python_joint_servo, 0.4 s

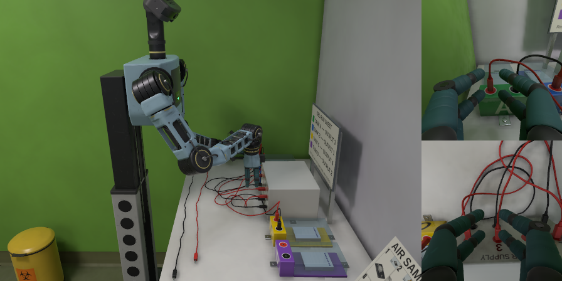R joints 26 9 -51 90 25 -98 -39, 414 -24 129, 3 1 -100, 1 100 1, 20, tips 19 -18 131, 19 18 131, -19 18 131, -19 -18 131. L joints -5 -5 51 69 108 -55 -35, 443 436 106, 100 0 -6, -1 -100 -4, 20, tips 19 18 131, 19 -18 131, -19 -18 131, -19 18 131. Torso joints 857. Base. Camera 323 -1250 763, -6 94 -34, 100 5 -2
right.servo_j([0.449, 0.153, -0.888, 1.565, 0.431, -1.705, -0.673])
right.gripper.move(0.020)
right.move_thumb(0.019, -0.018, 0.131)
right.move_index(0.019, 0.018, 0.131)
right.move_middle(-0.019, 0.018, 0.131)
right.move_ring(-0.019, -0.018, 0.131)
left.servo_j([-0.090, -0.080, 0.886, 1.196, 1.887, -0.959, -0.611])
left.gripper.move(0.020)
left.move_thumb(0.019, 0.018, 0.131)
left.move_index(0.019, -0.018, 0.131)
left.move_middle(-0.019, -0.018, 0.131)
left.move_ring(-0.019, 0.018, 0.131)
torso.move(0.857)
base.move(0.000, 0.000, 0.000)

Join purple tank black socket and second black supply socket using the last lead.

right.servo_j([0.213, 0.373, -0.684, 1.917, 0.557, -1.797, -0.515])
right.move_middle(-0.019, 0.019, 0.131)
right.move_ring(-0.019, -0.019, 0.131)
left.servo_j([-0.320, -0.128, 0.836, 1.455, 1.743, -0.991, -0.658])
left.move_thumb(0.019, 0.019, 0.131)
left.move_ring(-0.019, 0.019, 0.131)
